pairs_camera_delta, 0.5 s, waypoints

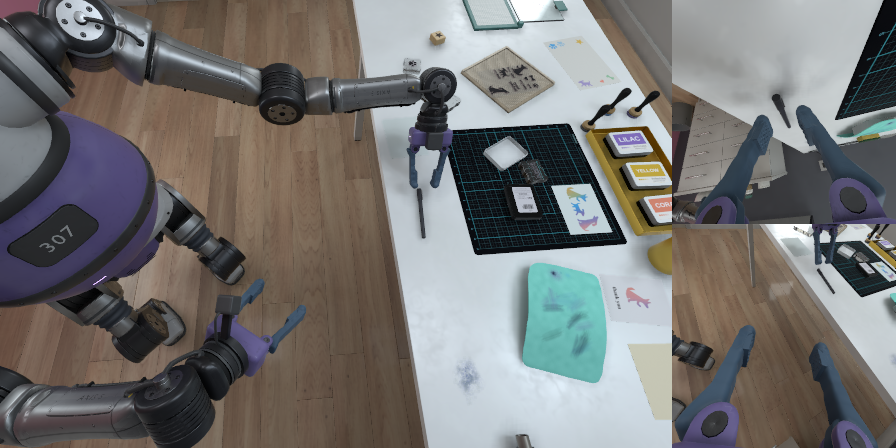R -100 131 553, 40 -39 83, 86 48 -19, 70. L 210 -102 778, 1 89 46, 100 -1 1, 32. Camera 706, 0 -42 -91

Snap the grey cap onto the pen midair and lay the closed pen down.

R: position x=+0 y=+0 z=-1 rotation rx=+0.1 ry=+0.1 rz=+0.3 | L: position x=+0 y=-39 z=-37 rotation rx=+0.2 ry=+0.3 rz=+0.3 grip=+42
